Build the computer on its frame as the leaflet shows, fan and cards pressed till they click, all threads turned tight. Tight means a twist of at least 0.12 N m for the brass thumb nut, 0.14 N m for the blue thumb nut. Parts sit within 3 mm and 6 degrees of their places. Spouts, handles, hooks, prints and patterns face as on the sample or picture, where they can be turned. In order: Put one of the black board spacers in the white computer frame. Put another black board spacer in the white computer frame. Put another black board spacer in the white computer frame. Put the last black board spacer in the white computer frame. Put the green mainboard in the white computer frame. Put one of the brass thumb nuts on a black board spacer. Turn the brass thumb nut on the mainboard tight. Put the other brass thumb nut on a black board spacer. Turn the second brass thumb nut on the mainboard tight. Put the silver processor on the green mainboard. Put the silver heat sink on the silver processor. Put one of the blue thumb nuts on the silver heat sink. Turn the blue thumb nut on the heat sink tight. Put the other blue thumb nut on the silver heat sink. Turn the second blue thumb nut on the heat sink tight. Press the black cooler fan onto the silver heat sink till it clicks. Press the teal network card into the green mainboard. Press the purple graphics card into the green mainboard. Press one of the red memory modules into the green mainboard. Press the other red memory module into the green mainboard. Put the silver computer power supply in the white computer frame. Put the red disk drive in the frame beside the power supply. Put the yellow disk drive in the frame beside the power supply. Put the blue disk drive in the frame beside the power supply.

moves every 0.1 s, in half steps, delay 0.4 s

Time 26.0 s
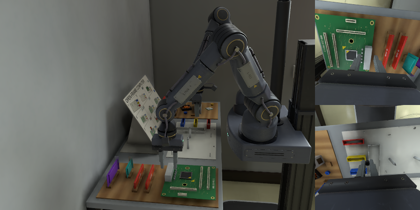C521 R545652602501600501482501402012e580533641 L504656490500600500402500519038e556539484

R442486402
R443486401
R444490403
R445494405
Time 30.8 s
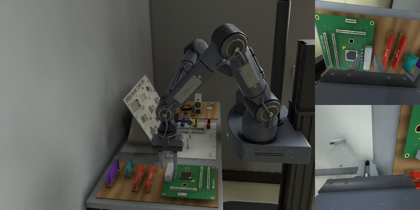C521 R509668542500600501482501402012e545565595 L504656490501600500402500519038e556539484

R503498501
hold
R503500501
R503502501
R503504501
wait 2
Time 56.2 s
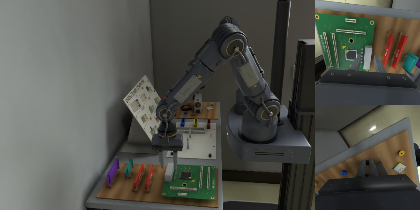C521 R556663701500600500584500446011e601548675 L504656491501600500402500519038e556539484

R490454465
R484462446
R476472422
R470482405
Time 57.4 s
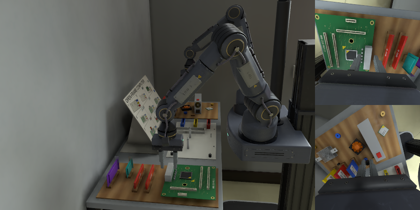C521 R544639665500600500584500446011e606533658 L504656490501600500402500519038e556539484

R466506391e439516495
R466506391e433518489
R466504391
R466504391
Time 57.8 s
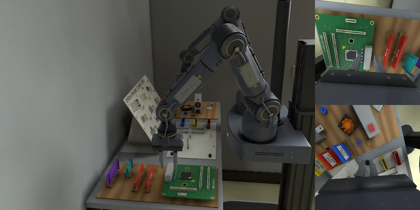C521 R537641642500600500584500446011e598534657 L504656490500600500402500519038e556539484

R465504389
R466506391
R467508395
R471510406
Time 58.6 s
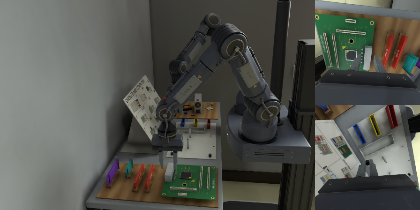C521 R522644598500600500584500446011e570541645 L504656490500600500402500519038e556539484

R500548500
R503550501
R503548501
R503538501e478522497
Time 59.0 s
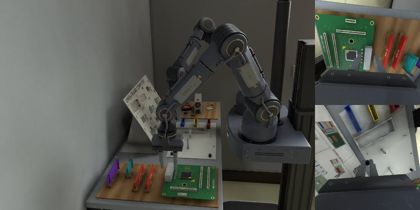C521 R518650588500600500584500446011e561545637 L504656490500600500402500519038e556539484

R501524502e485516501
R503512501e492510501
R503504501
hold
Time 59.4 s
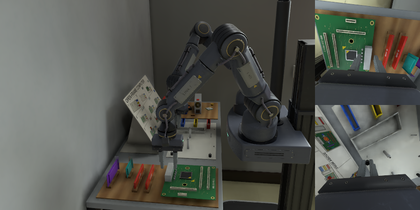C521 R518660588500600500584500446011e556550635 L504656490501600500402500519038e556539484

hold
hold
hold
hold
hold
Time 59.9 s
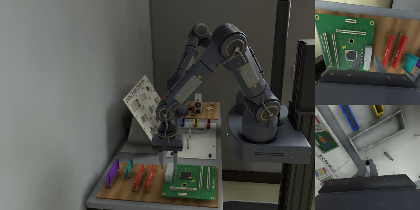C521 R518663588500600499584500446011e554552635 L504656490501600500402500519038e556539484

R501508502
R501516502
R501522502
R500522500
R503516501
R502510499
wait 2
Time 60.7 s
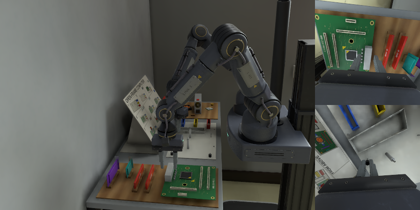C521 R518666588500600499584500446011e552553635 L504656490501600500402500519038e556539484

hold
R501506502
R501512502
R502514499
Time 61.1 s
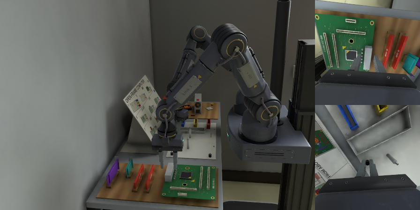C521 R518668588500600500584500446011e551555634 L504656490501600500402500519038e556539484

R502510499500500500510
hold
hold
hold
hold
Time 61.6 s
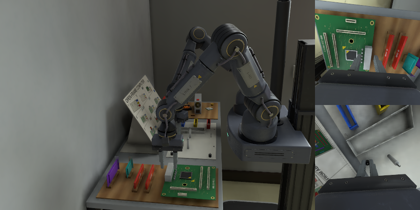C521 R518670588500600500584500446011e550556633 L504656490501600500402500519038e556539484

hold
hold
hold
hold
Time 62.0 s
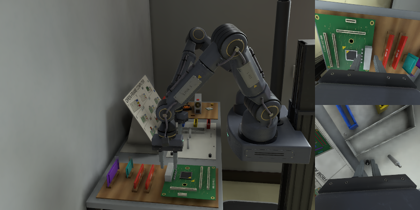C521 R518671588500600499584500446021e550556633 L504656490501600500402500519038e556539484

hold
R501500504
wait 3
R503488501
R503474501
R504454505501498502500
R504440511
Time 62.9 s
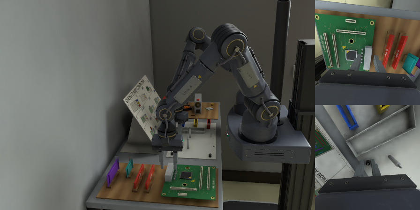C521 R518671588500600499584500446021e550556633 L504656490501600500402500519038e556539484

R502434525498496501500
R501438542496492501500
R503442565494488502500
R503448579493484504500
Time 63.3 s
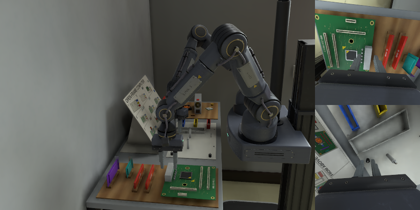C521 R518665589499600500584500446021e552553634 L504656490501600500402500519038e556539484

R505460595493482504500
R505470602493480504500
R502476607491478503500e561502568
R500480606491478503500e555508564
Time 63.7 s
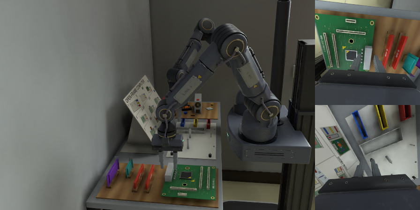C521 R518652599498600497588500452021e562547643 L504656490501600500402500519038e556539484

R497484609491478503500
R493484606492478503500
R486484608491478503500
R483484605491478503500
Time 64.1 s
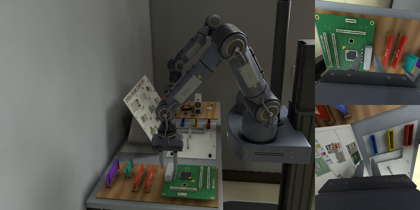C521 R519646620496599490594500465021e576544657 L504656490501600500402500519038e556539484

R478484604490478501500
R474484604492478501500
R467484602492478501500
R464484599490478501500
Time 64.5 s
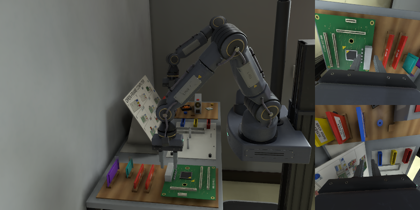C521 R516643642496598483598500480021e585547668 L504656490501600500402500519038e556539484

R461488598490478501500
R459494592492478501500
R464506580494480500500
R469518565494484500500
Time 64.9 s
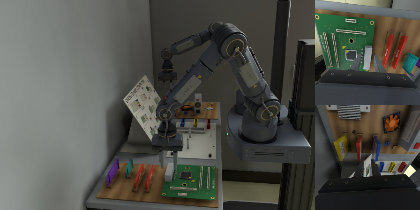C521 R510639664499597475600500496021e585554675 L504656490500600500402500519038e556539484

R477530546496488499500
R484540529496490501500
R489556512498492501500
R495564497498496501500
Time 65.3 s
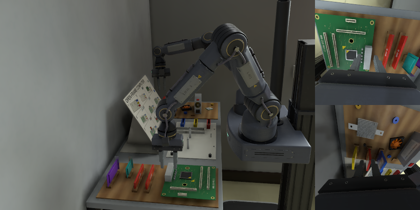C521 R502640682503595469599500511021e576568680 L504656491500600500402500519038e556539484

R497566486
R503558484e499528509
R505546484e501522508
R504534486500500500500
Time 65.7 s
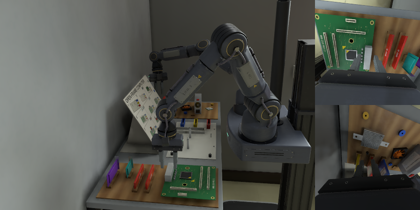C521 R499649687506594466598500517021e569579680 L504656491500600500402500519038e556539484

R501518491
R503510495
hold
hold
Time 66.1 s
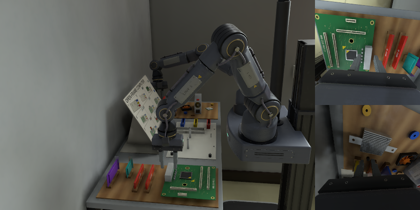C521 R499661684506594466598500518021e568585682 L504656491500600500402500519038e556539484

hold
hold
R501498497
hold
R501498497
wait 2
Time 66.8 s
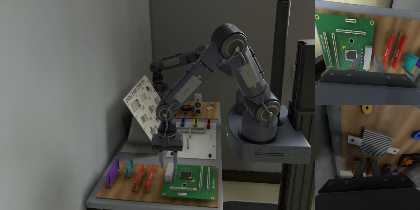C521 R499663683506594466598500518021e568586682 L504656491501600500402500519038e556539484

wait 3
R503504497
R504512492
R507522489
R506526487
R505524490
R504518492
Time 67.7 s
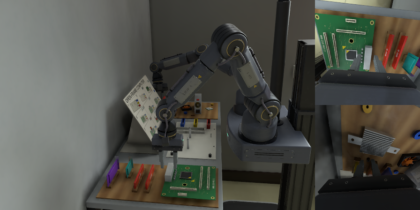C521 R499663683506594466598500518021e568586682 L504656490501600500402500519038e556539484

R503512495
R503506497
hold
hold
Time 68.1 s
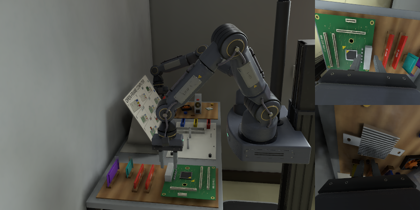C521 R499668681506594466598500518021e568587682 L504656491501600500402500519038e556539484

hold
R502498499500500500479
hold
hold
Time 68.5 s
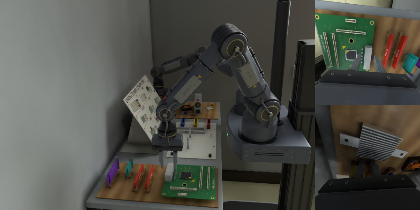C521 R500670680506594466598500518021e568588682 L504656490501600500402500519038e556539484

hold
hold
hold
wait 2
R501488502
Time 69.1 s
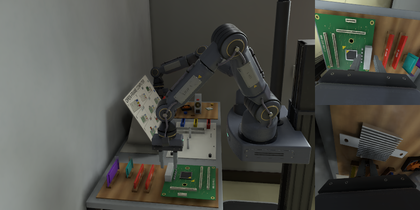C521 R500670680506594466598500518011e568588682 L504656490501600500402500519038e556539484

R500474506
R500452506
R501434502
R502414499
R501404497
R503412497
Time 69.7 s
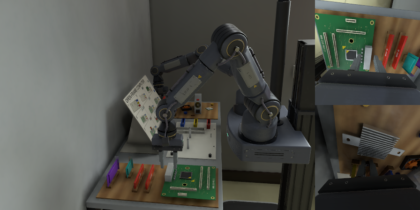C521 R500667681506594466598500518011e568587682 L504656491501600500402500519038e556539484

R504426494
R510444486
R516456473
R529466454e532462502
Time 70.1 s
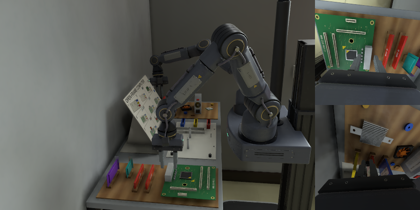C521 R499650681506594466598500518011e570579681 L504656490501600500402500519038e556539484

R540472436
R549482420
R556492409
R559500406
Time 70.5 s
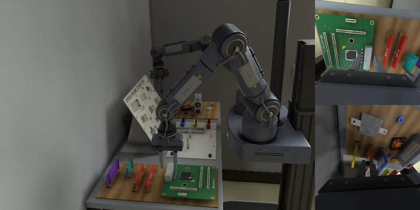C521 R502639677506594466598500518011e573571679 L504656491501600500402500519038e556539484

R560504404
R557506407
R559508406
R559508406
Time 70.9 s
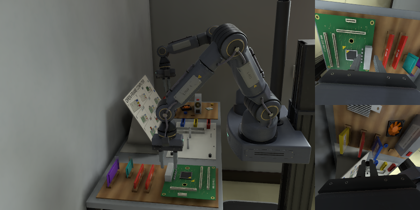C521 R512636660506594466598500518011e583560678 L504656490501600500402501519038e556539484

R557508407
R559508404
R559508404
R559508406
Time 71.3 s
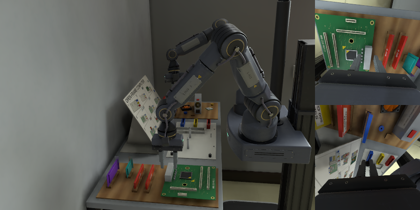C521 R524638641506594466598500518011e590551674 L504656490501600500402501519038e556539484

R559508406e498484482
R559508406
R557508407
R557508407
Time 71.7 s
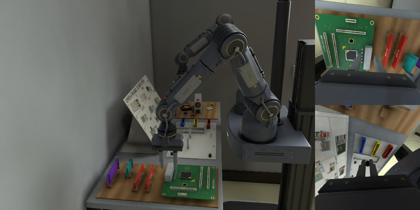C521 R536640621506594466598500518011e593545669 L504656490501600500402500519038e556539484

R557508407
R553510414
R547514425
R536522444
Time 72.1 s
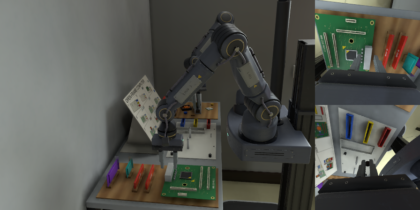C521 R547642602506594466598500518011e592541665 L504656490501600500402500519038e556539484

R524528465
R513534483500500500500
R506542494
R502548499
